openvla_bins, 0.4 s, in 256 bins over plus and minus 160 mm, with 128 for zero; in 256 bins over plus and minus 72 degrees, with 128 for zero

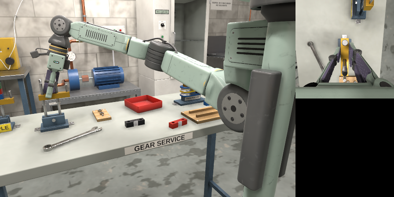R -370 -23 790, -28 95 15, -40 -26 88, 21. Base. Camera 336, -2 -96 -29

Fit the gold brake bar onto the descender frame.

128 141 132 128 128 128 0 128 128 128
